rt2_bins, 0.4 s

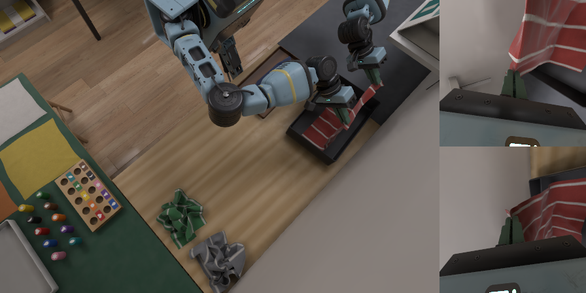R 638 -53 231, 76 5 -64, -64 -3 -77, 2. L 623 148 228, 75 12 -65, -65 5 -76, 2. Base. Camera 607 -602 1004, -23 23 -94, 70 72 0

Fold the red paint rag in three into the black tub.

0 145 129 109 128 128 128 255 146 129 109 128 128 128 255 128 128 128
